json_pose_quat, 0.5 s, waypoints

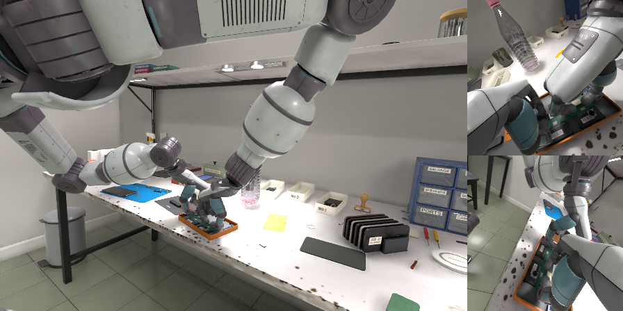R 459 -244 9, 2 2 -100, 36 93 2, 5, tips 25 39 133, 27 75 135, 9 55 82. L 491 -161 15, -16 -9 -98, -94 32 12, 1, tips 24 -42 134, 27 -72 135, 9 -55 79. Base. Camera -151 -627 362, 88 45 -16, 46 -89 4
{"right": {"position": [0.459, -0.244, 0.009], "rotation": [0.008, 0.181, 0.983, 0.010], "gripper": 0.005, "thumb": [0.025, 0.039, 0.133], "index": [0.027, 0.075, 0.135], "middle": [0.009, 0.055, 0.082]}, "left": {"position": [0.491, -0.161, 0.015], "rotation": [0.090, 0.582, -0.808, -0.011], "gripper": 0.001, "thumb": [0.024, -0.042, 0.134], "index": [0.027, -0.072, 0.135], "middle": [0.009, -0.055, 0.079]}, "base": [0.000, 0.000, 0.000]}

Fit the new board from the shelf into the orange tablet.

{"right": {"position": [0.459, -0.244, 0.006], "gripper": 0.000, "thumb": [0.025, 0.043, 0.132], "index": [0.027, 0.071, 0.133]}, "left": {"position": [0.494, -0.160, 0.011], "rotation": [0.086, 0.579, -0.811, -0.009], "gripper": 0.000, "thumb": [0.024, -0.047, 0.132], "index": [0.028, -0.067, 0.132]}}
